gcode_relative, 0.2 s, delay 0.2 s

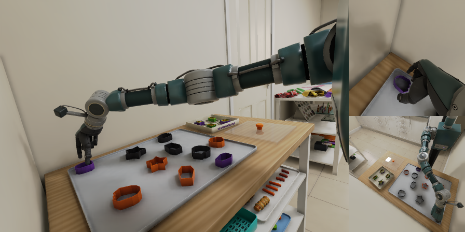R 758 127 915, 1 22 -97, 100 -7 0, 44, tips 15 6 124, 15 87 126, 7 43 74, -10 40 66, -21 39 59. Base. Camera 128 314 1147, 65 -73 -21, -75 -65 -12

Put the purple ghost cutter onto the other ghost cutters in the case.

G91 G1 X1.1 Y-0.6 Z-11.8 A0.3 B-0.2 C-0.5 S37.2
M100 (thumb) 0.0 2.0 0.0
M100 (index) 0.0 -2.0 0.0
